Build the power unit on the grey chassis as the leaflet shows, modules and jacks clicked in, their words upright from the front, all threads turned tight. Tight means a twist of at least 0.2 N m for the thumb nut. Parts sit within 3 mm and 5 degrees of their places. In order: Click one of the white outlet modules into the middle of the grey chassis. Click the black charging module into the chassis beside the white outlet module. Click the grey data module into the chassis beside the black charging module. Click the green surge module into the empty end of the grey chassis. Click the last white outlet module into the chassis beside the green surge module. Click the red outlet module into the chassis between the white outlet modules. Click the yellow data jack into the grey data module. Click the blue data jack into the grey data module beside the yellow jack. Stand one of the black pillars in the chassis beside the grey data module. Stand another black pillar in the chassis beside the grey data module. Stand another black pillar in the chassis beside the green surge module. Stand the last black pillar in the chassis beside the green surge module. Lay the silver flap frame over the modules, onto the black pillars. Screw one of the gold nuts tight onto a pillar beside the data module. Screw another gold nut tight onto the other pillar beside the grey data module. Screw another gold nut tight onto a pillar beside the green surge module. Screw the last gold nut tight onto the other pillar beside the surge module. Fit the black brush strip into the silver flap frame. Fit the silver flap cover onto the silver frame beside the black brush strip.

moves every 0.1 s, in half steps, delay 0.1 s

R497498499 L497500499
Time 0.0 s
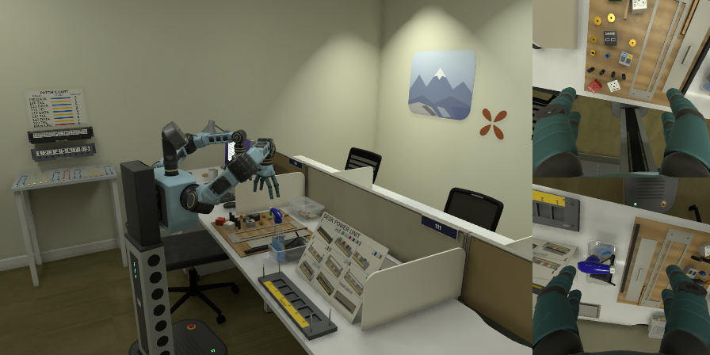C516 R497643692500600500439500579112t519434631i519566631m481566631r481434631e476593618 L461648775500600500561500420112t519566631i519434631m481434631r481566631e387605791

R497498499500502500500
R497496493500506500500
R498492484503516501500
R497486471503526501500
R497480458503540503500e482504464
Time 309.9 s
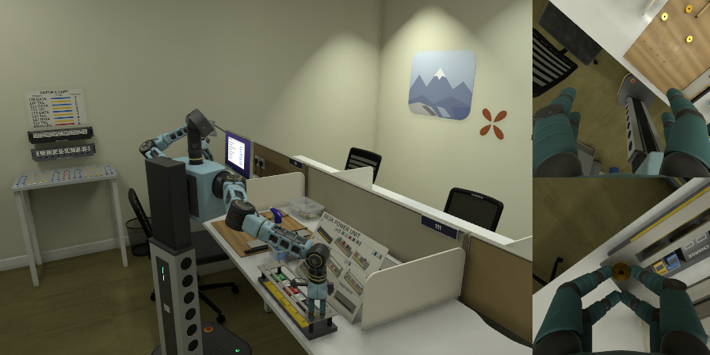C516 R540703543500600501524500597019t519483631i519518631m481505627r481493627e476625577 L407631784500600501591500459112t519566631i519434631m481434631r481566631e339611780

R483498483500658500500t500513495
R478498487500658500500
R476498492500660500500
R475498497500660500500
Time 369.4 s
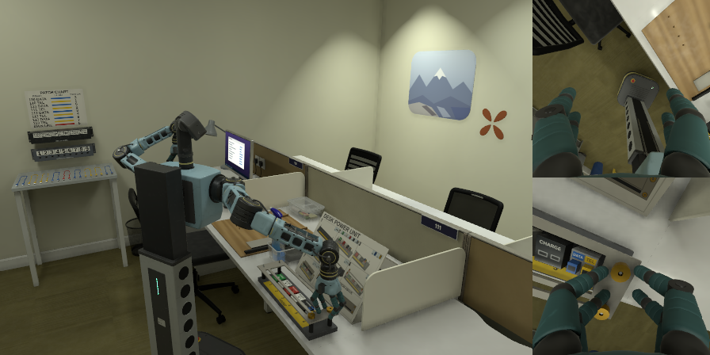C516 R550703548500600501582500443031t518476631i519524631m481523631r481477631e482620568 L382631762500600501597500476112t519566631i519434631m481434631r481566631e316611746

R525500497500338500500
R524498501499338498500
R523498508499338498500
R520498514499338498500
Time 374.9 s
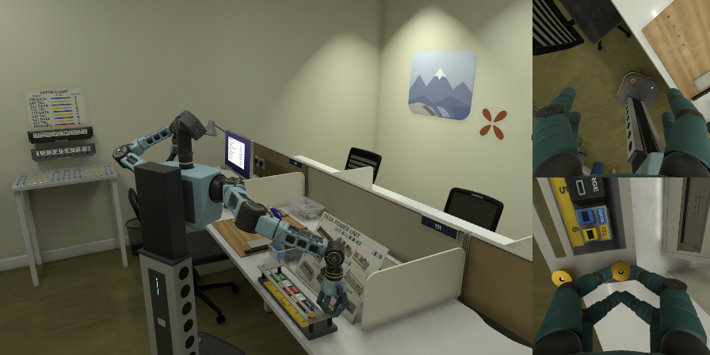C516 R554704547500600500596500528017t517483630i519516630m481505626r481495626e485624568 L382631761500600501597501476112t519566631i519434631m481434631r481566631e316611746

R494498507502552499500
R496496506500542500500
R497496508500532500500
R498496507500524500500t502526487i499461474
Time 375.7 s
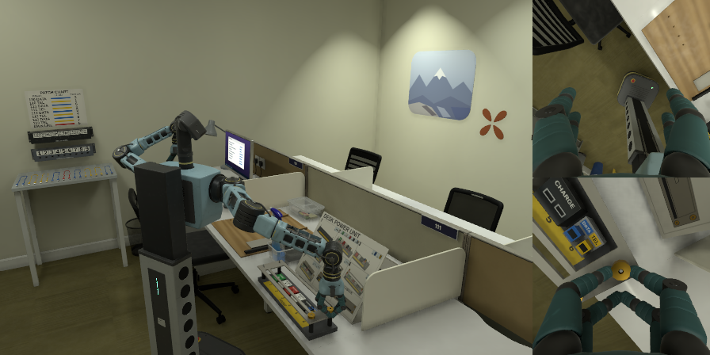C516 R552704547500600500600500495017t519483630i519516630m481505626r481495626e484623568 L382631761500600501597500476112t519566631i519434631m481434631r481566631e316611746

Ri499461474
R500498504500500500500i499461474
R498498505500512500500i499461474
R496498506500528500500i499460473
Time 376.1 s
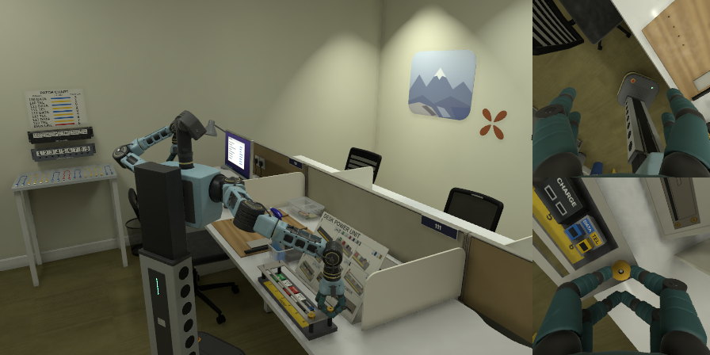C516 R552704547500600500600500496017t518484630i519516630m481505626r481495626e484623568 L382631761500600501597500476112t519566631i519434631m481434631r481566631e316611746

R493498505500540500500i499460473
R491498505500546500500i499460473
R493498505500536500500i499460473
R496498506i499460473
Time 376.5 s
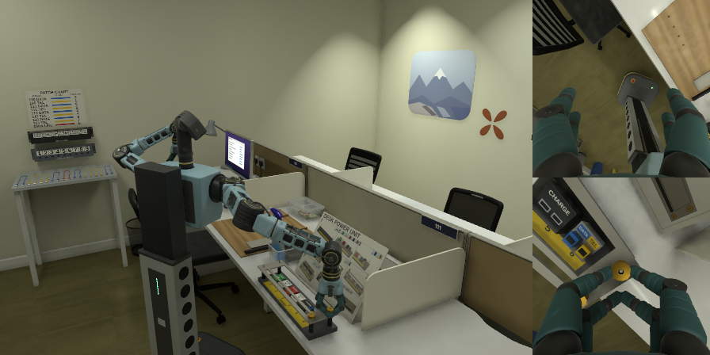C516 R552704547500600500598500479017t518484630i519516630m481505626r481495626e483622568 L382631761500600501597500476112t519566631i519434631m481434631r481566631e316611746

R498498505502510499500i499460473
Ri498460473
Ri498460473
R500498504500500500500i498460473
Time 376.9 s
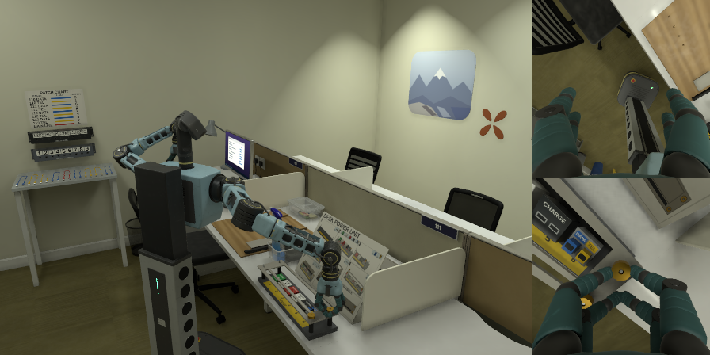C516 R551704547500600500595500470017t518484630i519516630m481505626r481495626e482622568 L382631761500600501597501476112t519566631i519434631m481434631r481566631e316611746

Ri498460473
Ri498460473
R500498504500502500500i498460473
R498498505500514500500i498460473
R494498507500530500500i498460473
R494498507500542500500i498460473
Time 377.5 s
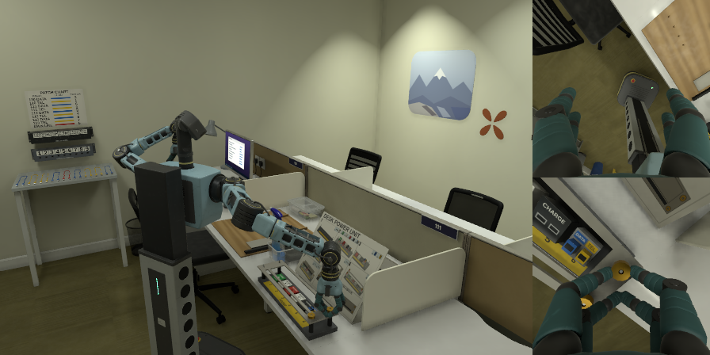C516 R551704547500600500595500468017t518484630i519516630m481505626r481495626e482622568 L382631761500600501597500476112t519566631i519434631m481434631r481566631e316611746

R492498507500550500500i498460473
R493498509502552499500i498460473
R493498509502552499500i498460473
R495498508502540499500t502526487i498460473
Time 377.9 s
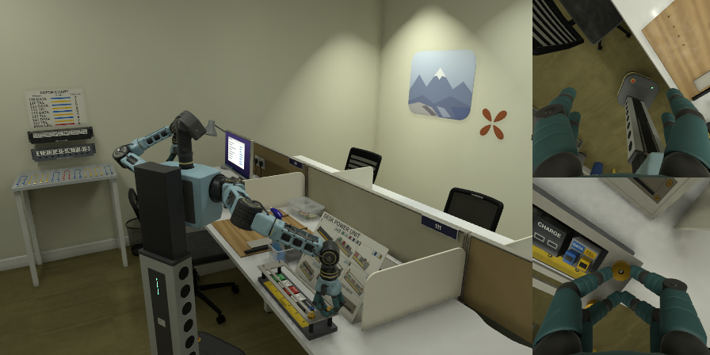C516 R550704548500600500584500446017t517484630i519516630m481505626r481495626e482621568 L382631761500600501597500476112t519566631i519434631m481434631r481566631e316611746

Ri498460473
Ri498460473
Ri498460473
Ri498460473
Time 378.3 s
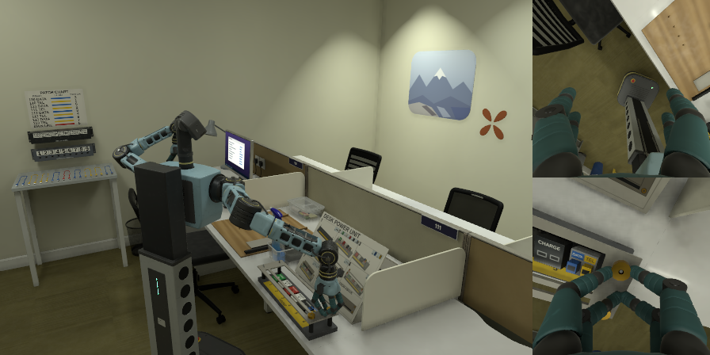C516 R549704548500600500574500433017t518484630i519517630m481505626r481495626e481620567 L382631761500600501597501476112t519566631i519434631m481434631r481566631e316611746

Ri498460473
R500498504500502500500i498460473
R500498504500512500500i498460473
R498498507500528500500i498460473
R497498510500540500500i498460473
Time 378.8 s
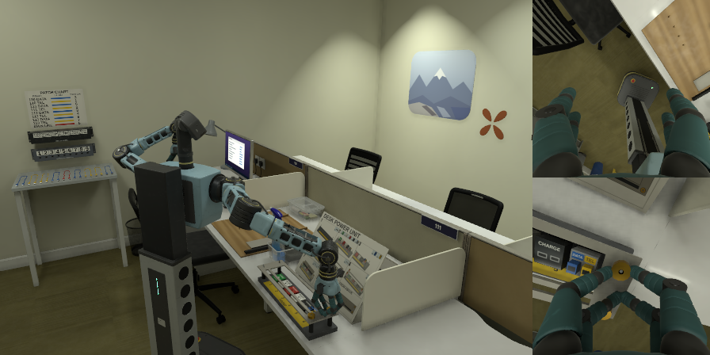C516 R549704548500600500573500431017t518484630i519516630m481505626r481495626e481620567 L382631761500600501597500476112t519566631i519434631m481434631r481566631e316611746

R497498510500546500500i498460473
R498498507500536500500i498460473
Ri498460473
R500498504i498460473
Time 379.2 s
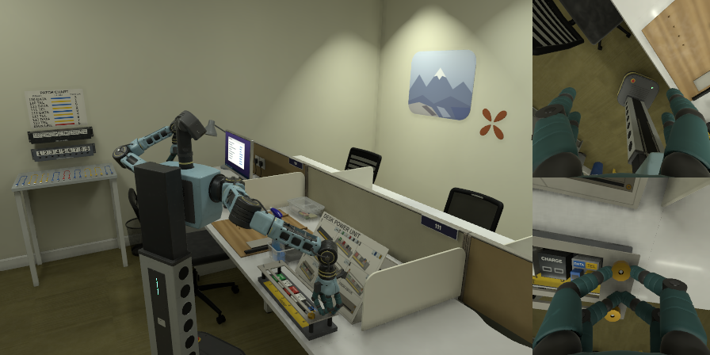C516 R549704549500600500557500418017t518484630i519516630m481505626r481495626e481619567 L382631761500600501597500476112t519566631i519434631m481434631r481566631e316611746

Ri498460473
Ri498460473
Ri498460473
Ri498460473
R501498504500508500500i498460473
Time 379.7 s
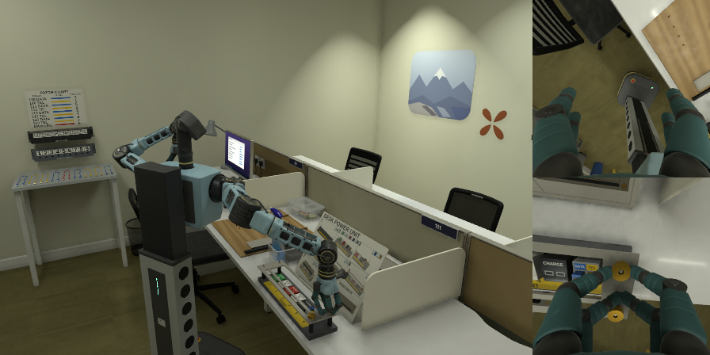C516 R549704549500600500554500416017t518484630i519517630m481505626r481495626e481619567 L382631761500600501597500476112t519566631i519434631m481434631r481566631e316611746

R500498504500514500500i498460473
R500498506502516499500i498460473
Ri498460473
R501498504i498460473
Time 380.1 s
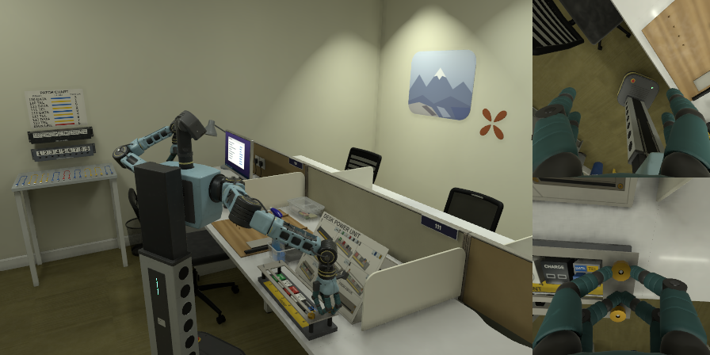C516 R548704550500600500549500413017t518484630i519517630m481505626r481495626e481619567 L382631761500600501597500476112t519566631i519434631m481434631r481566631e316611746

R501498504500502500500i498460473
Ri498460473
Ri498460473
Rt500521490i498466480m500478486r500522486
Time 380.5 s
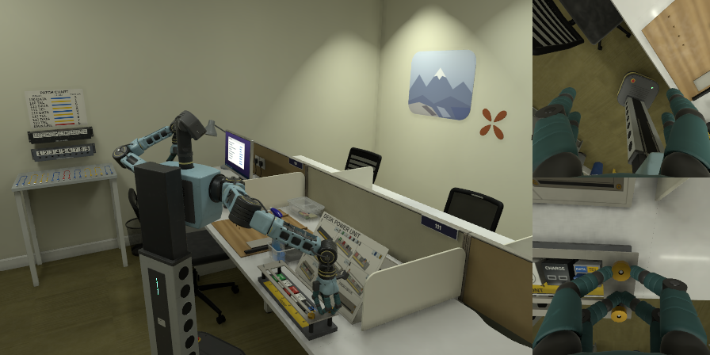C516 R548704550500600500548500412017t518484630i519517630m481505626r481495626e481619567 L382631761500600501597500476112t519566631i519434631m481434631r481566631e316611746

Rt500508497i499486494m500491495r500509495
Rt500499500i500501500m500501500r500499500
Rt501497500i500503500m500503500r500497500
Rt501495500i500504500m500504500r500496500
Rt501492500i500506500m500512502r500488502
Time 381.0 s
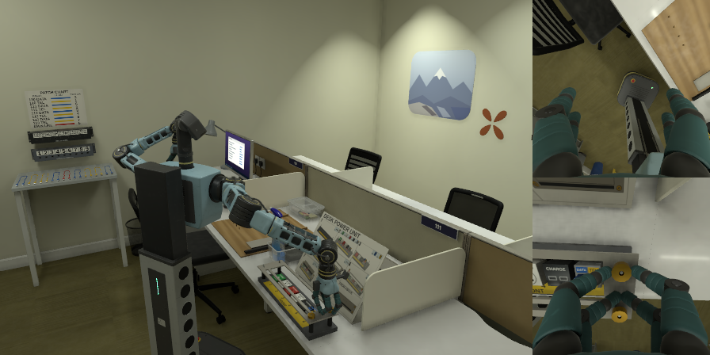C516 R549704550500600500548500412023t518481630i519520631m481507627r481492627e481618567 L382631762500600501597500476112t519566631i519434631m481434631r481566631e316611746

Rt500494501i500506500m500514504r500486504
Rt500497501i500504500m500513504r500487504
Rt500500501i500501500m500509503
Rr500495501
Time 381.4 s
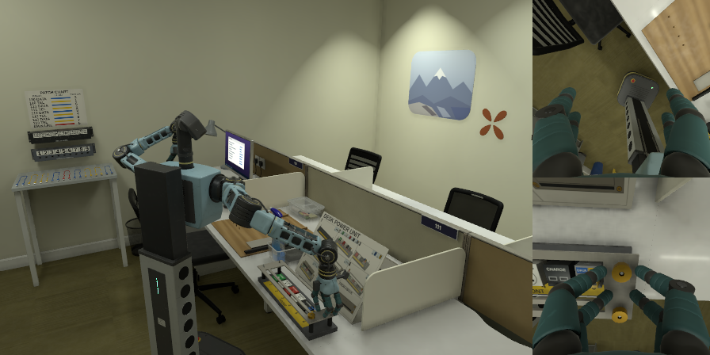C516 R549704550500600500548500412035t519474631i519525631m481521630r481479630e481618567 L382631762500600501597500476112t519566631i519434631m481434631r481566631e316611746

hold
Rm500502500
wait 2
R500482500t500501500i500499500m500499500
R500466500m500499500
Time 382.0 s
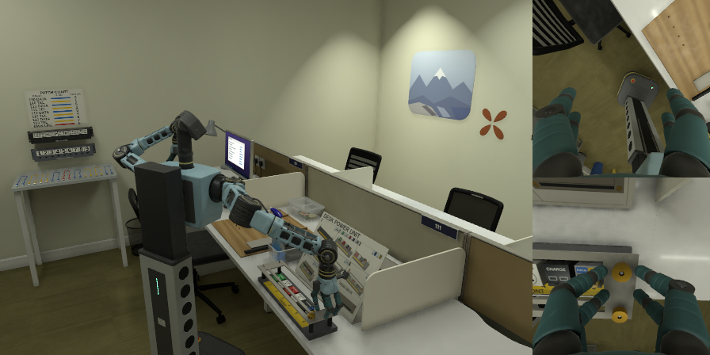C516 R549703550500600500548500412034t519475631i519525631m481525631r481476631e481618567 L382631762500600501597500476112t519566631i519434631m481434631r481566631e316611746

R498444501
R497434499
R498436501
R500446500
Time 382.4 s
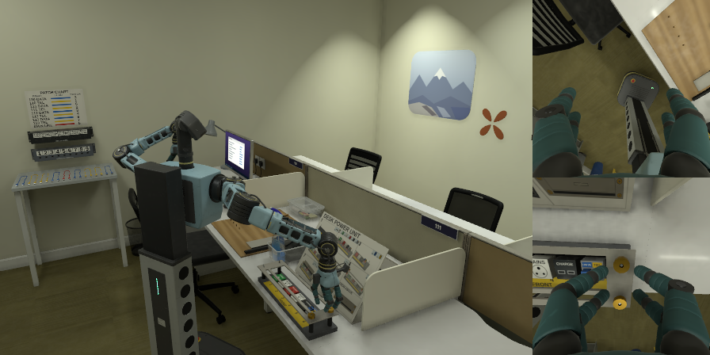C516 R549696550500600500548500412032t519476631i519524631m481524631r481476631e479615567 L382631762500600501597501476112t519566631i519434631m481434631r481566631e316611746

R500464500
hold
hold
R498498501
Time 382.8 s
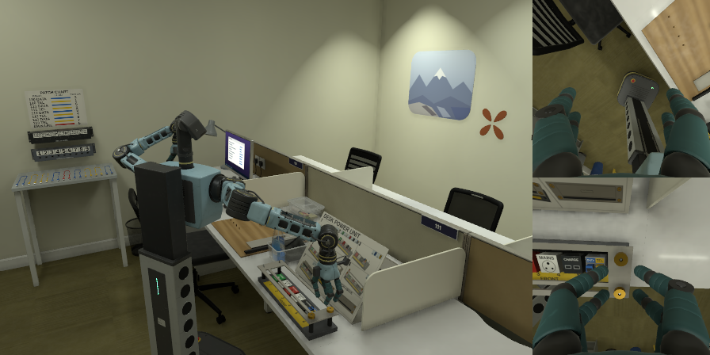C516 R549690550500600500548500412032t519476631i519524631m481524631r481476631e478613567 L382631762500600501597501476112t519566631i519434631m481434631r481566631e316611746

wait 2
B499501500
B492506500
B481514500
B472521500
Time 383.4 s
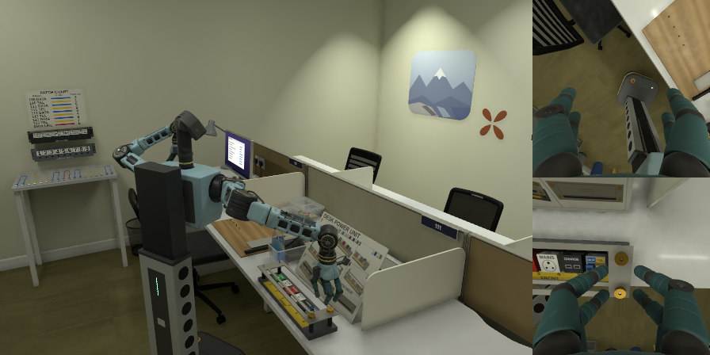C516 R548690550499600500548500412032t519476631i519524631m481524631r481476631e477612567 L382631761499600500597501476112t519566631i519434631m481434631r481566631e315611745

B471522500
B479515500
hold
hold
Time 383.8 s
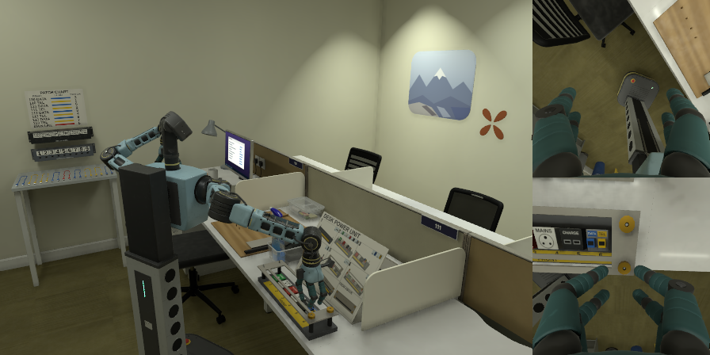C516 R533689545501600500548500412032t519476631i519524631m481524631r481476631e464612563 L366631756501600501597500476112t519566631i519434631m481434631r481566631e303611741

hold
hold
hold
hold
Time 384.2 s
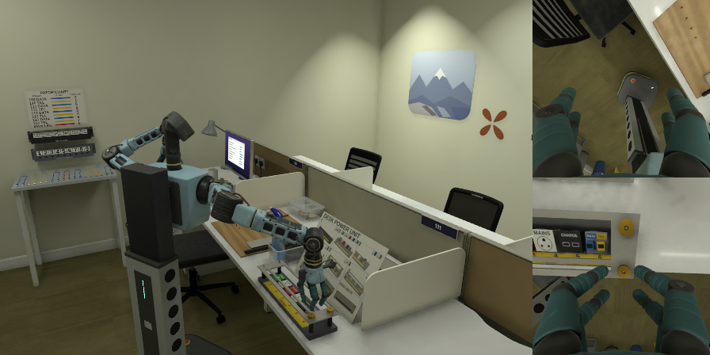C516 R536691545499600500548500412032t519476631i519524631m481524631r481476631e464612563 L370631757499600500597501476112t519566631i519434631m481434631r481566631e303611741

hold
hold
hold
hold
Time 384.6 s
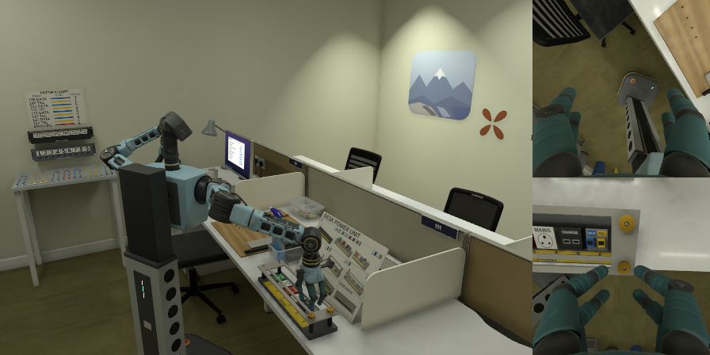C516 R535690545500600500548500412032t519476631i519524631m481524631r481476631e464612563 L368631757500600501597500476112t519566631i519434631m481434631r481566631e302611741

hold
R487514490
R478528481
R474542476
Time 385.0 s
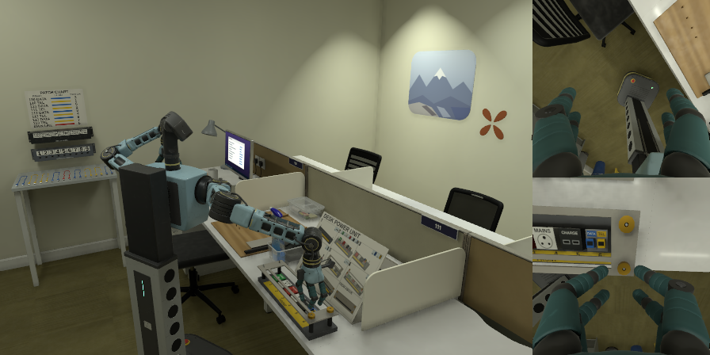C516 R535690545500600500548500412032t519476631i519524631m481524631r481476631e464613562 L368631757500600501597500476112t519566631i519434631m481434631r481566631e303611741

R477546479
R484534487
hold
R497506499
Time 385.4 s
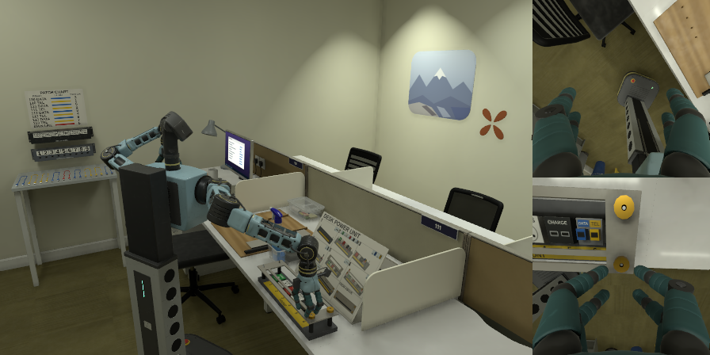C516 R531697542500600500548500412032t519476631i519524631m481524631r481476631e463615562 L368631757500600501597500476112t519566631i519434631m481434631r481566631e303611741

hold
hold
R499512503500514500500
R498524505499526498500
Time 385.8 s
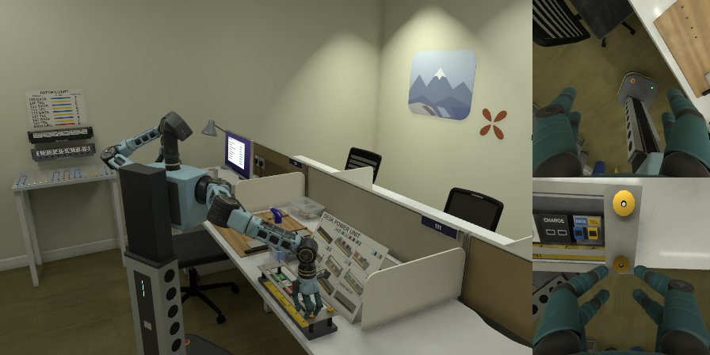C516 R531698541500600500547500412032t519476631i519524631m481524631r481476631e463616562 L369631757500600501597500476112t519566631i519434631m481434631r481566631e303611741

R498532505499536498500
R500532504499536498500
R499522503500526500500
hold
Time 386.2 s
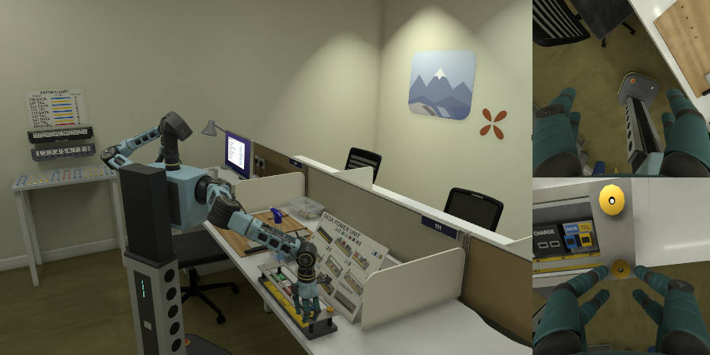C516 R531702542500600500532500405032t519476631i519524631m481524631r481476631e463617562 L369631757500600501597500476112t519566631i519434631m481434631r481566631e303611741

hold
hold
hold
hold
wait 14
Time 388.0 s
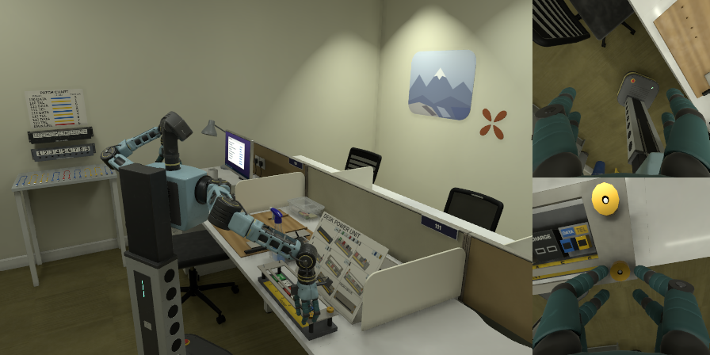C516 R531703542500600500528500404032t519476631i519524631m481524631r481476631e464617562 L369631757500600501597500476112t519566631i519434631m481434631r481566631e303611741

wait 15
R499500503t500510500i500491500m500491500r500509500
R499500503500502500500t500512500i500489500m500488500r500511500
Ri500489500m500489500r500511500
Rt500499499i500501500m500495500r500504500
Rm500497500r500504500
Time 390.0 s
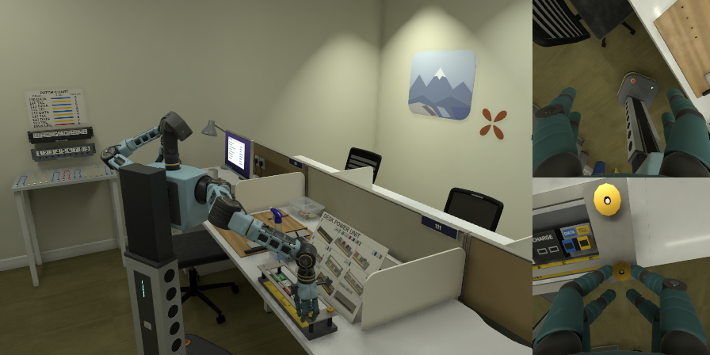C516 R531703543500600500527500404020t519483632i519519632m481513631r481486631e464617562 L368631757500600501597500476112t519566631i519434631m481434631r481566631e303611741

Rt500514494i500481492m500485493r500514494
Rt500525489i500467483m500471483r500528484
Rt500532483i500458473m500464473r500535474
Rm500470477r500530478
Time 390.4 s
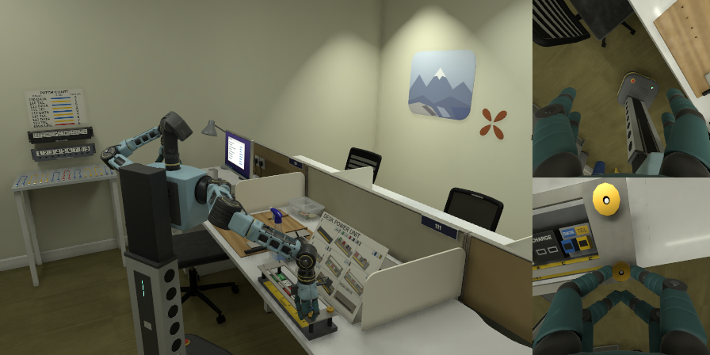C516 R531704542500600500527500404017t519484631i519517631m481504628r481494628e464617562 L368631757500600501597500476112t519566631i519434631m481434631r481566631e303611741

Rt500530484m500471478
R500500500500502500500r500529479
R500500500500510500500
R499500503500520500500
R500500504500528500500
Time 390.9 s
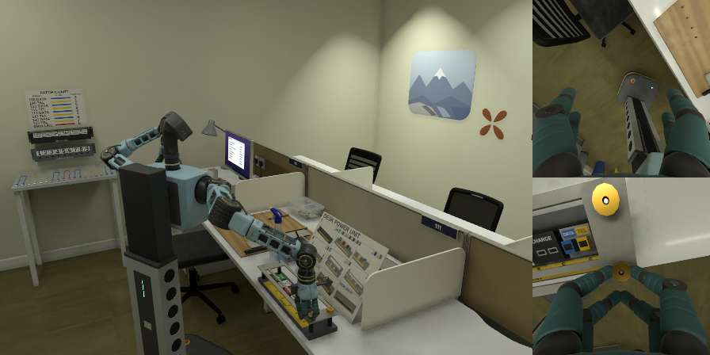C516 R531704543500600500525500403017t519484630i519517631m481504627r481494627e464617562 L368631757500600501597500476112t519566631i519434631m481434631r481566631e303611741

R498500505500530500500
R499500503500524500500
R499500503
hold
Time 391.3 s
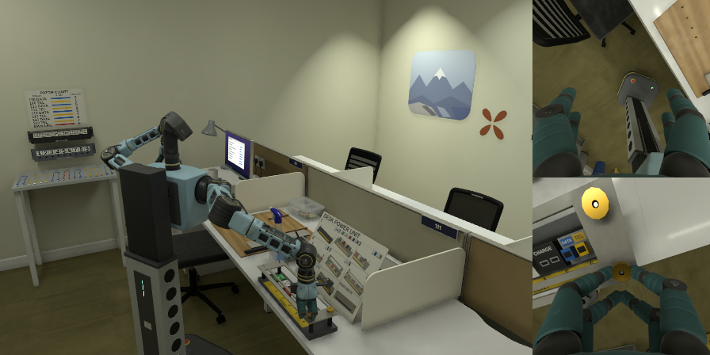C516 R531704543500600499511499401017t518484630i519517631m481504627r481494627e464617562 L369631757500600501597500476112t519566631i519434631m481434631r481566631e303611741

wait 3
Rt501516494i500476490m500484491r500516491
Rt500499500i500499500m500499500r500499500
Rt500498500i500502500m500502500r500498500
Rt500496500i500504500m500504500r500496500
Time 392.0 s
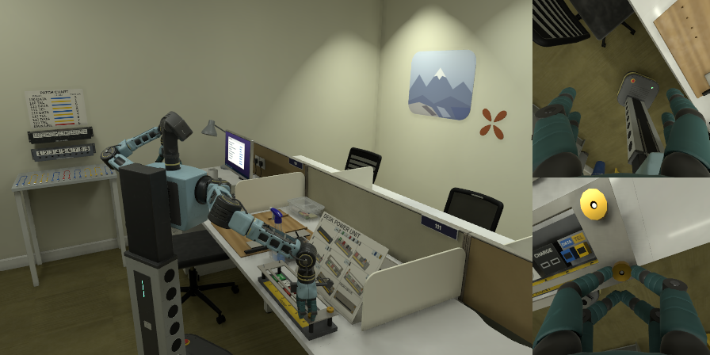C516 R531703543500600499510499400020t517483631i519518631m481505628r481493628e464616562 L368631757500600501597500476112t519566631i519434631m481434631r481566631e303611741

Rt500492500i500508500m500514501r500489501
Rt501491500i500509500m500515502r500487502
Rt501491500i500509499m500514502r500487502
Rt501493500i500506500m500509502
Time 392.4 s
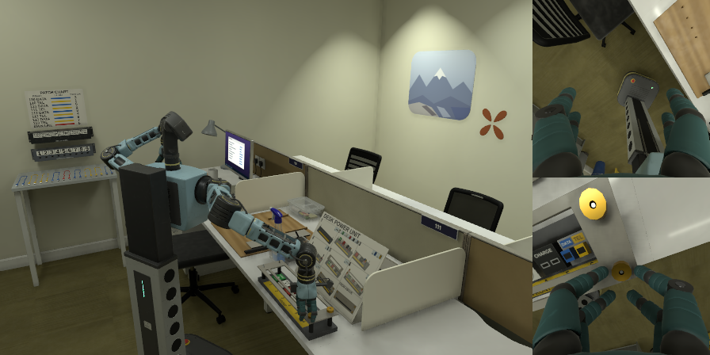C516 R531704543500600500509499400035t518475631i519526631m481517629r481482629e464616562 L368631757500600501597500476112t519566631i519434631m481434631r481566631e303611741

Rt501495500i500499500r500495501
Ri500497500m500503501r500497501
Rt501499500i500496500
Rt500501501
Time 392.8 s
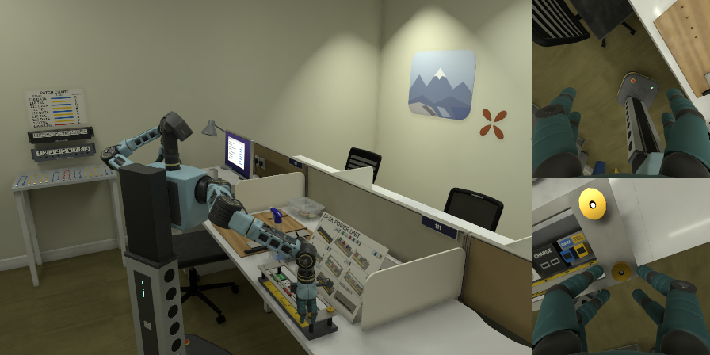C516 R531704543500600500509500400041t519470631i519526631m481524631r481476631e464616562 L368631757500600501597500476112t519566631i519434631m481434631r481566631e303611741

R500494500t500502500m500501500
R500488500t499504500
R500480500i500495499m500495499r500505499
R498474501t500514497i500478493m500479493r500521493
R498474501t500502500i500501500m500501500r500499500
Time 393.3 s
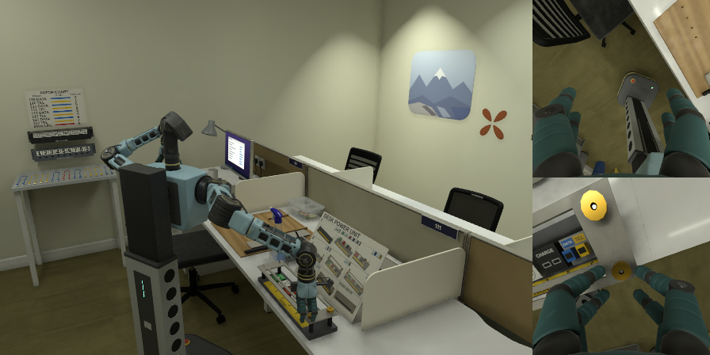C516 R531702543500600500509500400036t519473631i519525631m481524631r481476631e464616562 L369631757500600501597500476112t519566631i519434631m481434631r481566631e303611741

hold
hold
R500496500t500498501
Ri500502501
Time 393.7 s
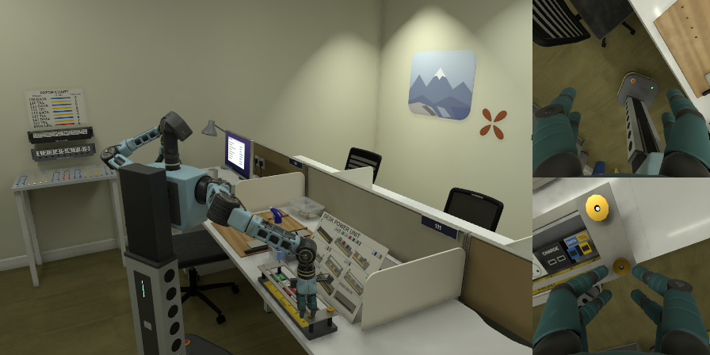C516 R531699543500600499509499400031t519475631i519523630m481522631r481478630e463614562 L368631757500600501597500476112t519566631i519434631m481434631r481566631e303611741

hold
hold
R498478501
R498460501
R498446501
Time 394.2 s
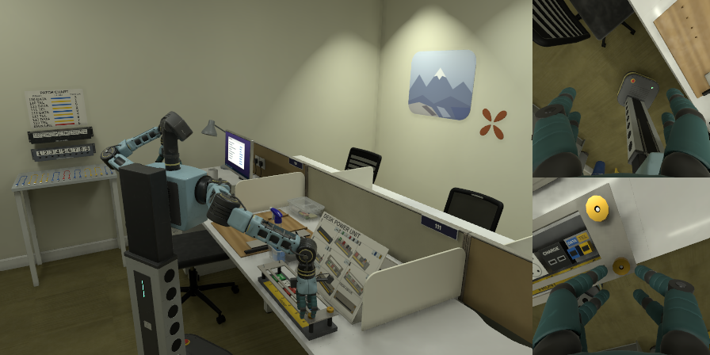C516 R531699543500600500509500400034t519475631i519525631m481525631r481475631e463614562 L369631757500600501597500476112t519566631i519434631m481434631r481566631e303611741

R498446501
R500460500
hold
hold
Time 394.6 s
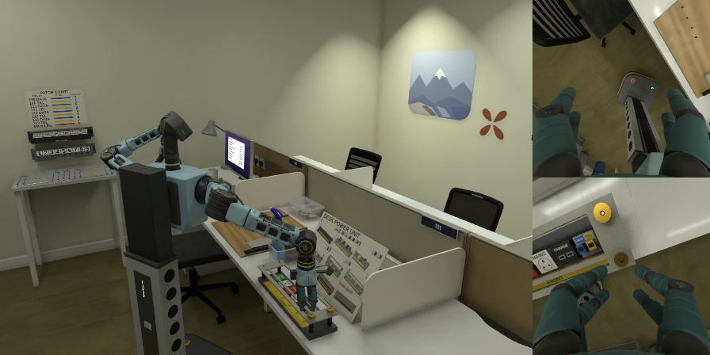C516 R531691543500600499509499400034t519475631i519525631m481525631r481475631e461610562 L368631757500600501597500476112t519566631i519434631m481434631r481566631e303611741

hold
hold
hold
B506504500
